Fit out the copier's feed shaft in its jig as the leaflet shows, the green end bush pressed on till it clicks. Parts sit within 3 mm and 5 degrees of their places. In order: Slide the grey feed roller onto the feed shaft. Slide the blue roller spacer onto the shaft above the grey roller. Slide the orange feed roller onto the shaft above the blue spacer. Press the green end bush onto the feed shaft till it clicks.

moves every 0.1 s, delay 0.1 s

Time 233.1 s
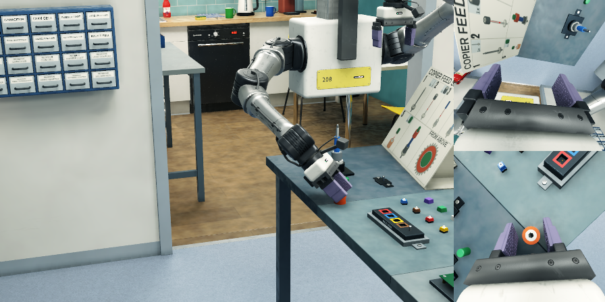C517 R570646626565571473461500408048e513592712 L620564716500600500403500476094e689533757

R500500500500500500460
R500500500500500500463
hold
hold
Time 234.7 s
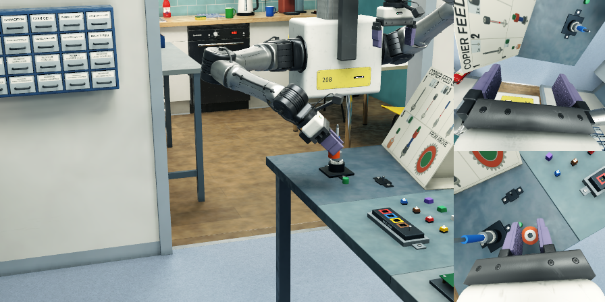C517 R571623656570571490486500401028e489577723 L620564716500600500403500476094e689533757

R500476549500483500500e480491515
R501476548501486500500e483489514
R501479543501490500500e485491513
R501482536501494500500e487493512
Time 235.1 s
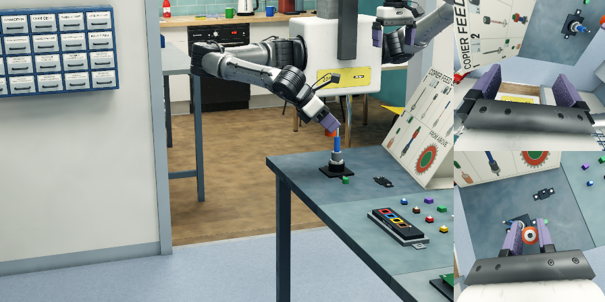C517 R571613676570571505507500400028e481573729 L620564716500600500403500476094e689533757

R502485526
R503489516
R503493508500499500500
hold
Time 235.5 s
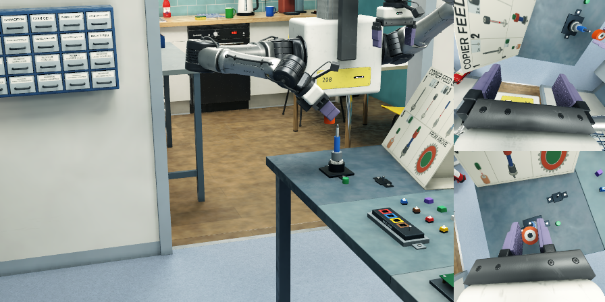C517 R572607686570571508511500401028e477570733 L620564716500600500403500476094e689533757

hold
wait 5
R501500500
R503500500
R505500500
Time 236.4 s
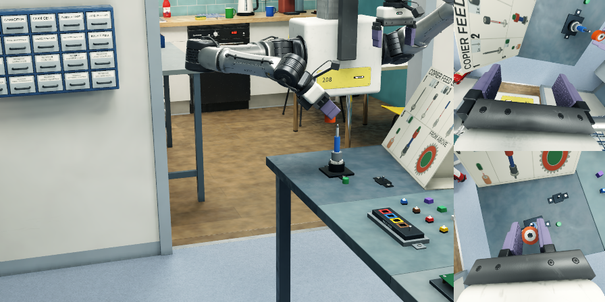C517 R573607686570571508511500401028e477570733 L620564716500600500403500476094e689533757

R506500500
R506500500
R505500501
R505500501
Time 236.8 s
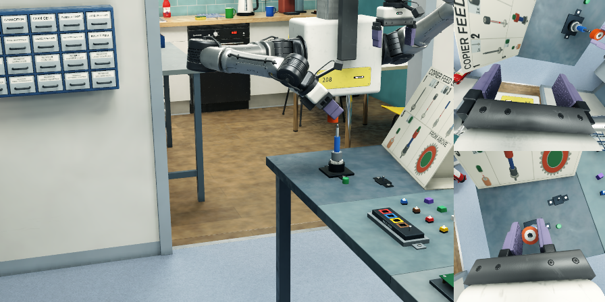C517 R575607686570571508511500401028e478570732 L620564716500600500403500476094e689533757

R505501501
R506501500
R505502500
R504503500
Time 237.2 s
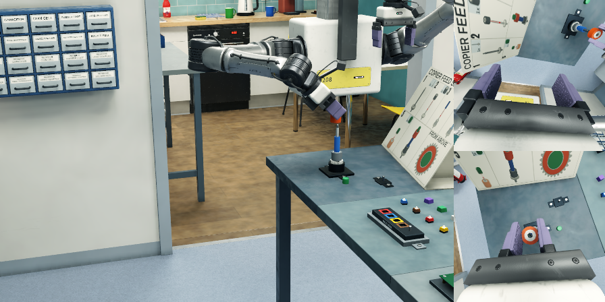C517 R577608686570571508511500401028e479569731 L620564716500600500403500476094e689533757

R502505500
R501505500
R500506500
R500506500
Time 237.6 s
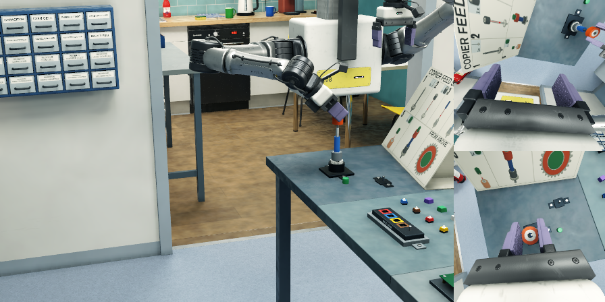C517 R578609686570571508511500401028e480570730 L620564716500600500403500476094e689533757

R500506500
R500505500
R500505500
R500505500
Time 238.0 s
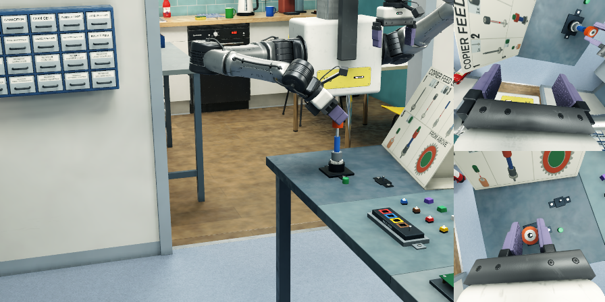C517 R578612686570571508511500401028e480571730 L620564716500600500403500476094e689533757

R500506500
R500506500
R500505500
R500505500
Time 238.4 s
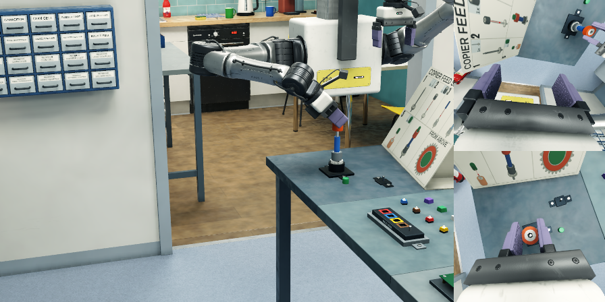C517 R578614686570571508511500401028e480572730 L620564716500600500403500476094e689533757

R500505500
R500506500
R500506500
R500506500
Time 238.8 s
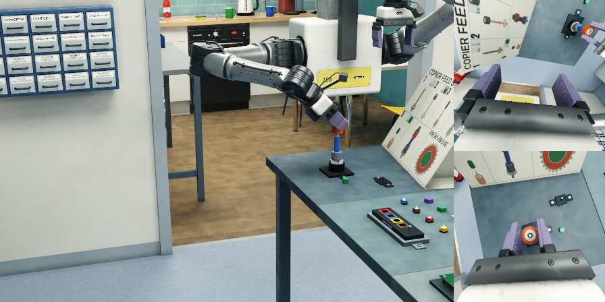C517 R578616686570571508511500401028e480573730 L620564716500600500403500476094e689533757

R500505500
R500504500
hold
hold
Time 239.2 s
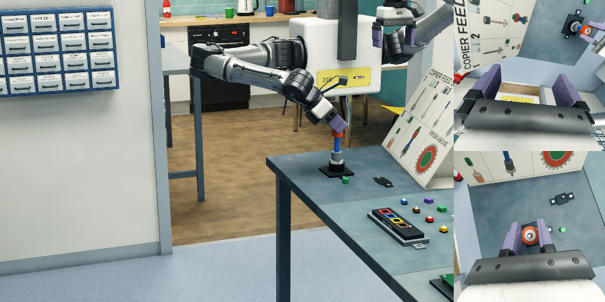C517 R578618686570571508511500401028e480574730 L620564716500600500403500476094e689533757

R500500500500499500520
Re500498500
hold
hold
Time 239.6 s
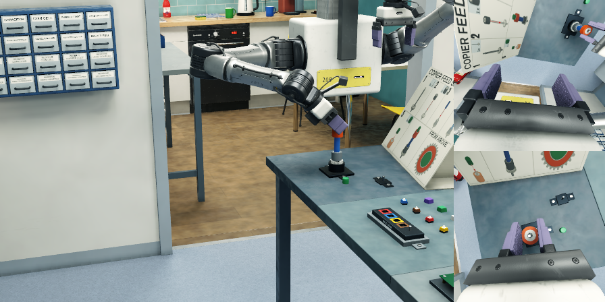C517 R578618686570571509512500401028e480574730 L620564716500600500403500476094e689533757

hold
hold
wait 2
R499500500
R495498499
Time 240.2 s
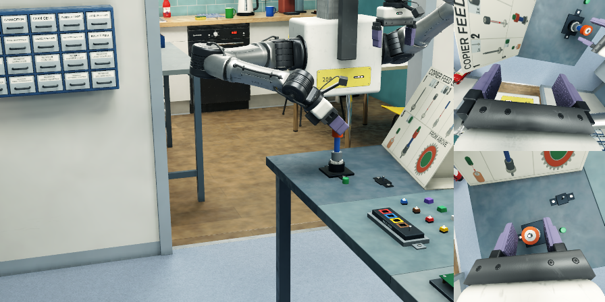C517 R578618686570571509512500401048e480573730 L620564716500600500403500476094e689533757

R490495497
R482493491500499500500
R476495484500496500500
R480506475500490500500
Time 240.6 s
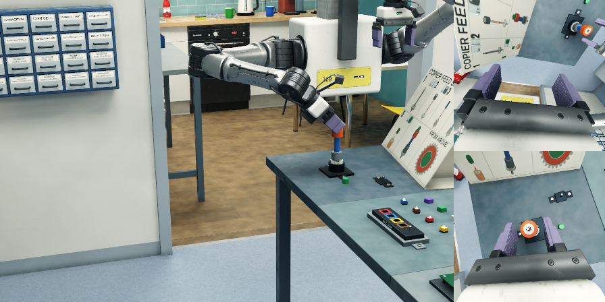C517 R574617685570571509513500401048e479574731 L620564716500600500403500476094e689533757

R490519470500484500500
R502526471500481500500e534514474
R508528475500480500500e540512473
R513530480500480500500
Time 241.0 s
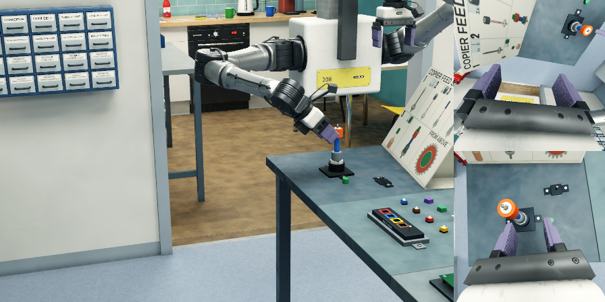C517 R569623674567571523532500405048e486578725 L620564715500600500403500476094e689533757

R516532482500481500500
R520530487500485500500
R521527492500489500500
R518520499499494500500
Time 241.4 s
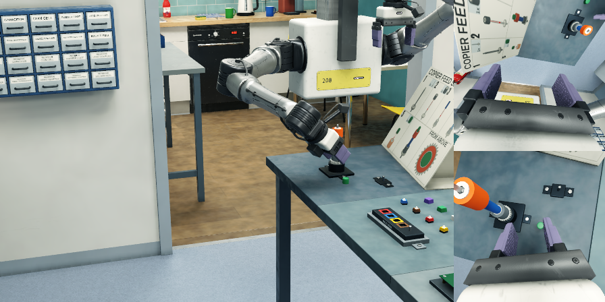C517 R575635666559570540556500417048e504586715 L620564716500600500403500476094e689534757

R512512502
R505505502
hold
hold
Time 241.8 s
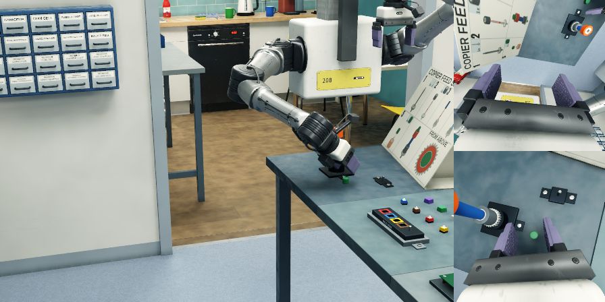C517 R580641666557571542560500420048e510589713 L620564716500600500403500476094e689534757

hold
hold
R500503500500500500490
R500506499
R500512499
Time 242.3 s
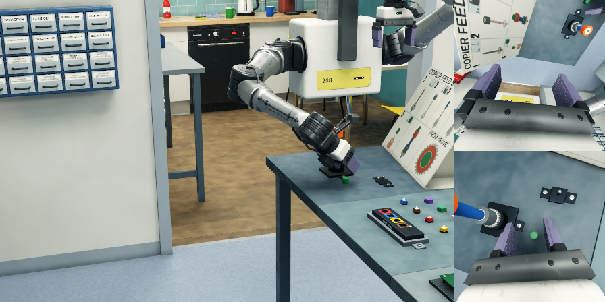C517 R580641666557571542560500420048e510589713 L620564716500600500403500476094e689534757

R500515499
R500515499
R500510500
R500505500
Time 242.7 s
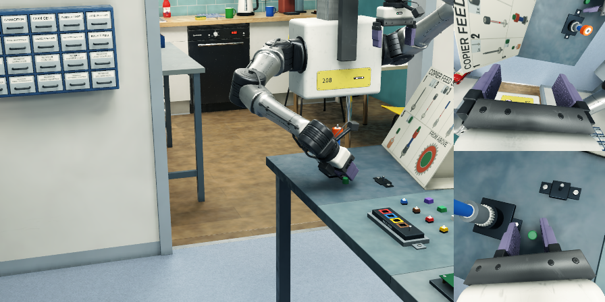C517 R580646665557571542560500420038e511592712 L620564716500600500403500476094e689534757

hold
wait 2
R500500500500500500462
hold
hold
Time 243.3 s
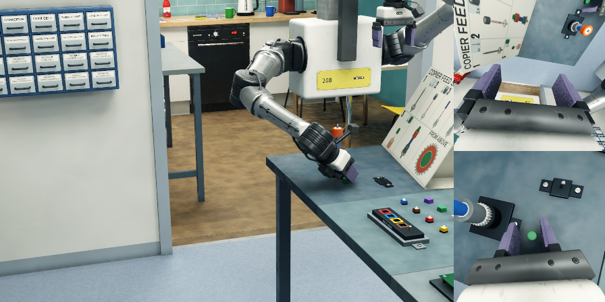C517 R580648665557571542560500420038e512593712 L620564716500600500403500476094e689534757

hold
hold
hold
hold
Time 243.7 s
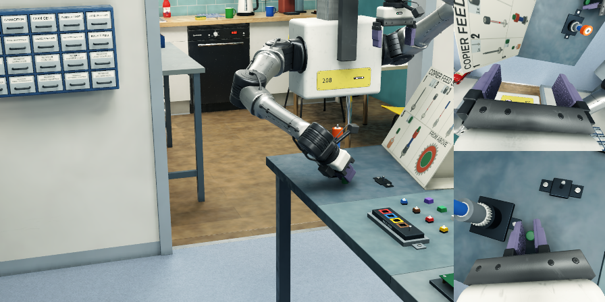C517 R580648665557571542560500420018e512593712 L620564716500600500403500476094e689534757

hold
R500498500e502496498
R500494500
R499486500
R498478502
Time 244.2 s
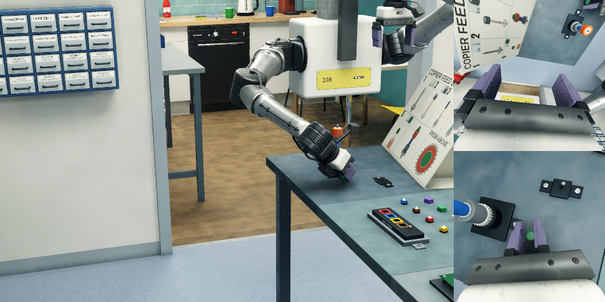C517 R580647665557571542560500420017e512592712 L620564716500600500403500476094e689533757

R496469505
R494462509
R491457514e477475507
R488456519e475475509
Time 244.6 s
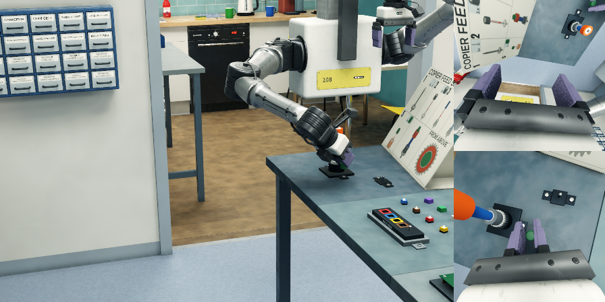C517 R579635667557571542560499420017e506586714 L620564716500600500403500476094e689533757

R487458522e473478512
R488461525501500500500e474482513
R492466526e477484513
R497473524e482488511
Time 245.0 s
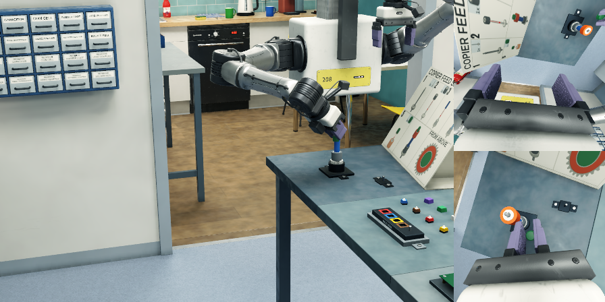C517 R574617676557571542560499420017e495576719 L620564716500600500403500476094e689533757

R502481519e490490507
R505490512
R504495506
hold
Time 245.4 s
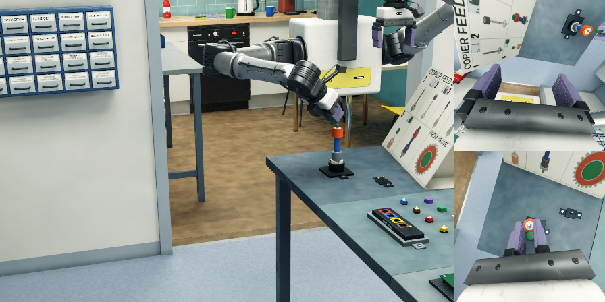C517 R574609684557571542560500420017e490572723 L620564716500600500403500476094e689534757

hold
hold
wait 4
R501500501
R503500503
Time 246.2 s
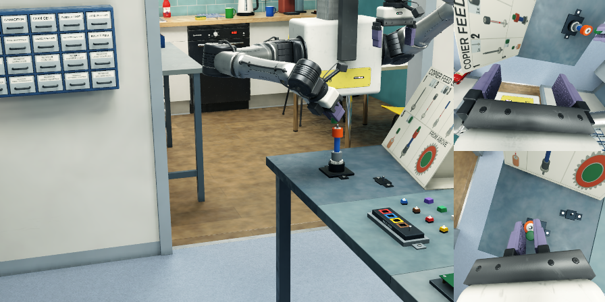C517 R575608685557571542560500420017e490572723 L620564716500600500403500476094e689533757

R504500504
R504500504
R503501503
R504501503
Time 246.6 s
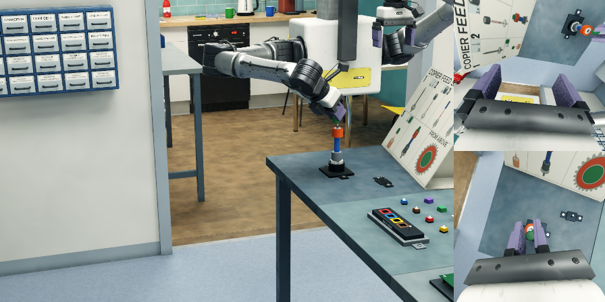C517 R576609686557571542560500420017e490572723 L620564716500600500403500476094e689533757

R504502504
R503502503
R502504502
R501505501
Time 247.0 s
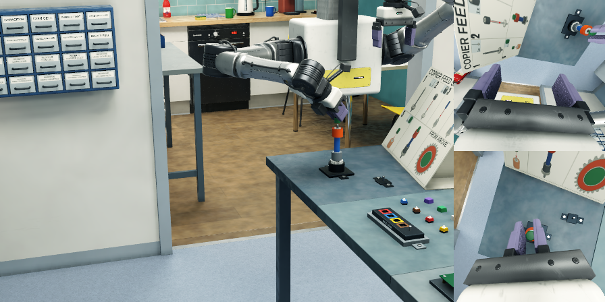C517 R578609687557571542560500420017e491572722 L620564716500600500403500476094e689533757

R500506501
R500505500
R500505500
R500505500
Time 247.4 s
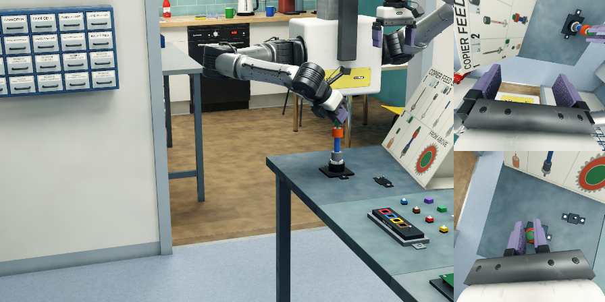C517 R578611688557571542560500420017e490573722 L620564716500600500403500476094e689533757

R500505500
hold
hold
R500504500
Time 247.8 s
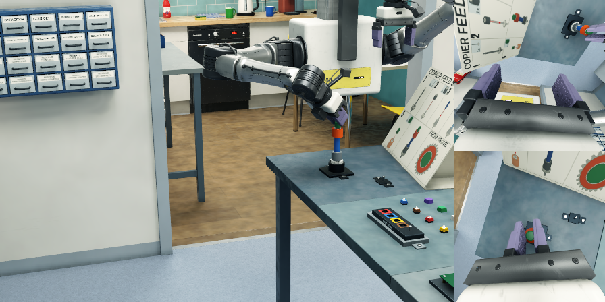C517 R578613688557570542560500420017e491574722 L620564716500600500403500476094e689533757

R500506500
R500508500
R500511501
R500513501
R500514501
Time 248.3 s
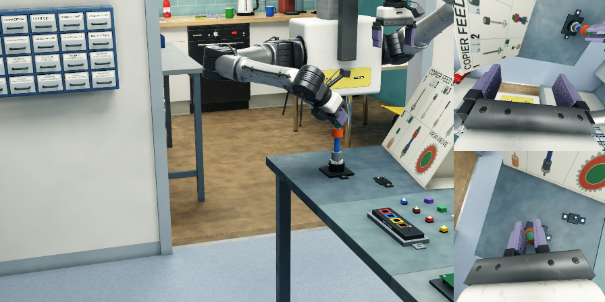C517 R578613687557570542560500420017e490574722 L620564715500600500403500476094e689533757

R500514502
hold
R500510502
R500506502
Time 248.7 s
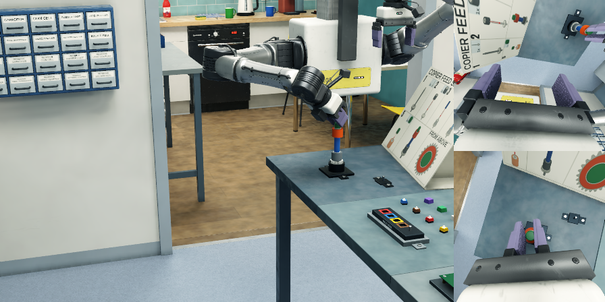C517 R578613687558570542560499420017e490575722 L620564715500600500403500476094e689533757

R500503501
R500500501
hold
R500499500
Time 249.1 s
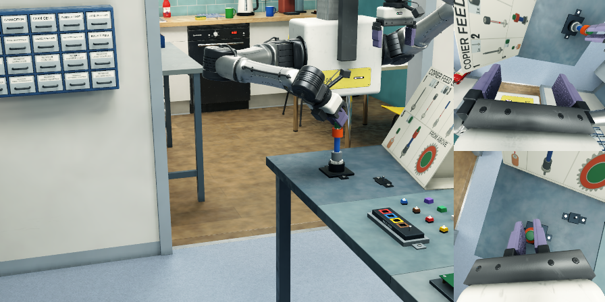C517 R578613688557570542560500420017e490575722 L620564716500600500403500476094e689534757

R500499500
hold
hold
R500500500500500500535
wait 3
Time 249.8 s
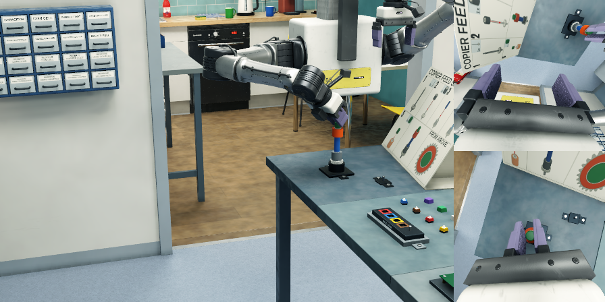C517 R578613688557571542560499420020e490574722 L620564716500600500403500476094e689533757

hold
hold
hold
hold
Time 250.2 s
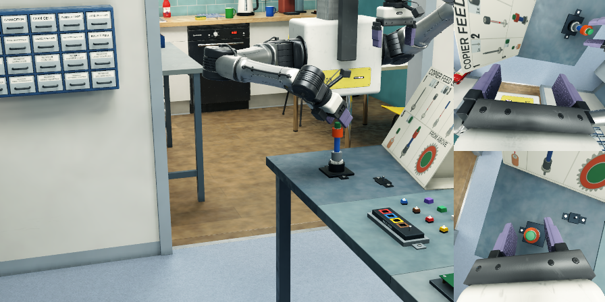C517 R578613688557571542560500420052e490574722 L620564716500600500403500476094e689533757

R500499500
R498496499
R496491497
R492483493
R487476489e499487502
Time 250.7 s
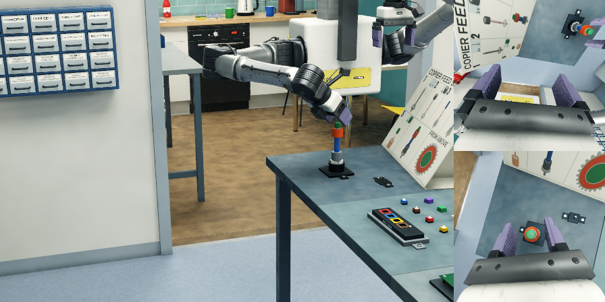C517 R577611687557571542560500420052e490574722 L620564716500600500403500476094e689533757

R480470484e498485503
R475468480e498488503
R475473481
R478479484
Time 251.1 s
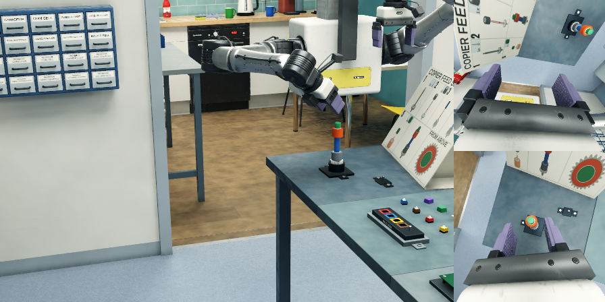C517 R569600681557571542560500420052e489569724 L620564716500600500403500476094e689533757

R485486488
R491492492
R496497496
hold
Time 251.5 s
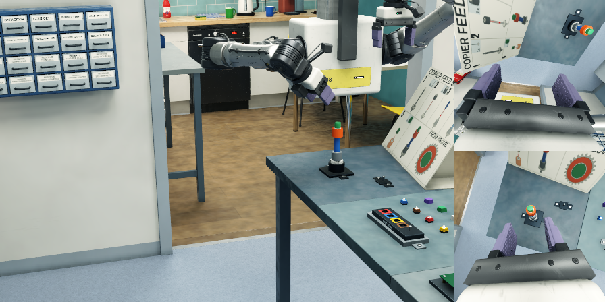C517 R562593676557571542560500420052e490567724 L620564716500600500403500476094e689533757

hold
hold
hold
hold
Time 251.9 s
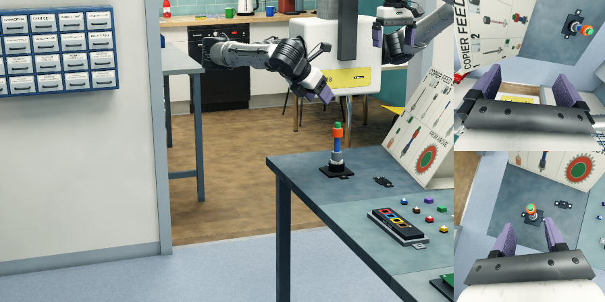C517 R562593676557571542560500420052e490567724 L620564716500600500403500476094e689533757

hold
hold
hold
hold
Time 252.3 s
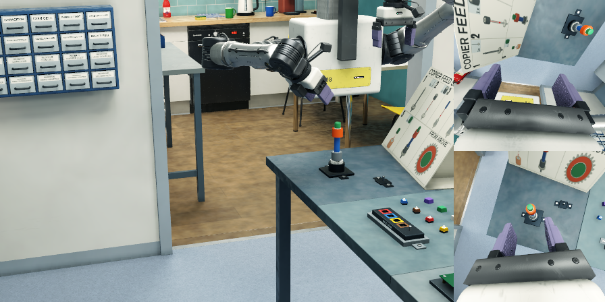C517 R562593676557571542560500420052e490567724 L620564716500600500403500476094e689533757

done
